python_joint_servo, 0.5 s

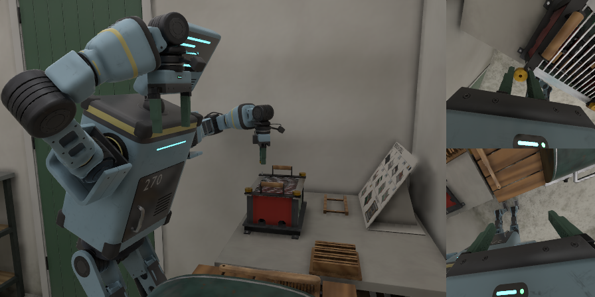R joints 160 54 -90 110 -47 115 -114, 325 -266 441, 0 0 -100, 0 -100 0, 110. L joints 117 102 -80 124 97 -103 48, 294 496 199, 0 0 -100, 43 -90 0, 27. Torso joints 449. Base. Camera 772 -968 532, -41 90 -18, 91 41 -2
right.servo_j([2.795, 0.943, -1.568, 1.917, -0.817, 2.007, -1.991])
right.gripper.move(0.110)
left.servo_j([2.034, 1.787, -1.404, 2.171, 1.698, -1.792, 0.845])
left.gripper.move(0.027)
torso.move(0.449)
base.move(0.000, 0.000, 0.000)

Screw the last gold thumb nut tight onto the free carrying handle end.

left.servo_j([1.973, 1.750, -1.325, 2.198, 1.730, -1.798, 1.701])
left.gripper.move(0.001)
